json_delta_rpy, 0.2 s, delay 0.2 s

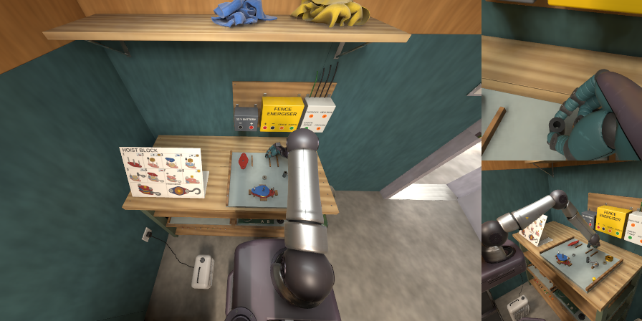R 722 -1 61, 3 58 -81, 100 -6 0, 4, tips 15 33 124, 16 61 125, 7 44 69, -10 40 61, -21 40 55. Base. Camera 21 155 864, 63 2 -78, 3 -100 0

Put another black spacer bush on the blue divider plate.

{"arm": {"position": {"x": -49.0, "y": 16.8, "z": 11.7}, "rotation": {"roll": -0.2, "pitch": -0.1, "yaw": 5.4}, "grip": 0.00, "middle": {"middle_x": 0.0, "middle_y": 0.1, "middle_z": -1.4}, "ring": {"ring_x": 0.1, "ring_y": 0.5, "ring_z": -1.3}, "little": {"little_x": -0.3, "little_y": 0.8, "little_z": -1.1}}}
